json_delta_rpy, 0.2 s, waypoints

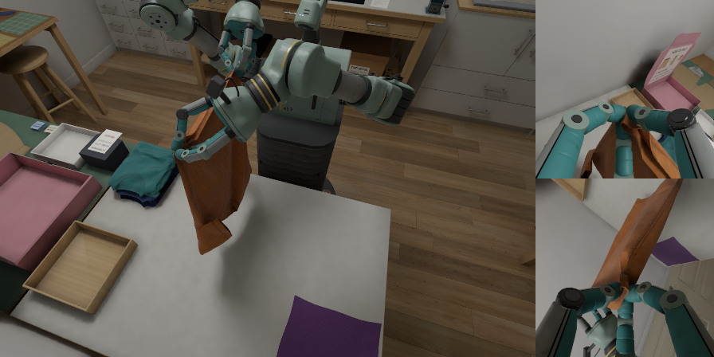R 365 -121 480, 77 4 -64, -11 99 -6, 0, tips 0 -10 145, 5 3 142, -5 4 143. L 653 -111 512, 61 -68 -40, -29 -67 68, 0, tips 0 10 143, 6 -3 143, -4 -4 142. Base. Camera 911 119 863, -56 -17 -81, -28 96 0

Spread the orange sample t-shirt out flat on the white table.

{"right": {"position": {"x": 7.0, "y": -6.5, "z": 10.0}, "rotation": {"roll": -0.1, "pitch": 1.0, "yaw": -5.0}, "grip": 0.20, "thumb": {"thumb_x": 0.0, "thumb_y": 25.9, "thumb_z": -17.9}, "index": {"index_x": -26.8, "index_y": -15.6, "index_z": -24.8}, "middle": {"middle_x": 26.7, "middle_y": -16.7, "middle_z": -24.8}}, "left": {"position": {"x": 9.1, "y": -14.1, "z": -7.8}, "rotation": {"roll": 0.8, "pitch": -2.3, "yaw": 1.0}, "grip": 0.16, "thumb": {"thumb_x": 0.0, "thumb_y": -20.5, "thumb_z": -13.9}, "index": {"index_x": -26.7, "index_y": 14.1, "index_z": -23.6}, "middle": {"middle_x": 23.7, "middle_y": 15.2, "middle_z": -22.9}}}
